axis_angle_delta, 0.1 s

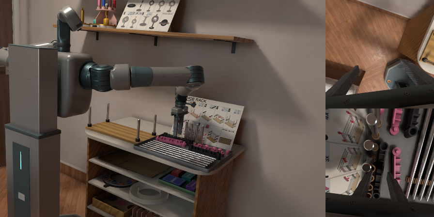R 623 -373 61, 0 0 -100, -100 5 0, 44. L 419 481 260, 0 0 -100, 39 -92 0, 128. Base. Camera -956 -1132 602, 85 47 -22, 50 -86 8

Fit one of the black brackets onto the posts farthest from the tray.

right position: 0.0 0.0 -0.6; gripper: 3.4
left position: 0.0 0.0 0.0
base: 0.0 0.0 0.0
